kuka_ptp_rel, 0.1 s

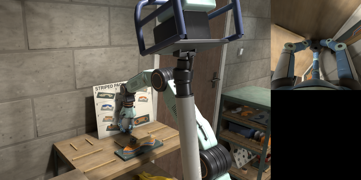R joints 15 28 79 3 63 -6, 531 -145 875, -1 0 -100, 98 -19 -1, 29, tips 0 -22 146, 19 11 146, -20 12 146. Torso joints 140. Base. Camera -340 767 1480, 64 -72 -27, -74 -67 2

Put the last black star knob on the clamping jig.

PTP_REL {A1 0.24, A2 -2.45, A3 1.36, A4 -0.03, A5 1.04, A6 -8.17}
GRIP(14.1)
SET_middle({middle_x 0.9, middle_y -0.5, middle_z -1.1})
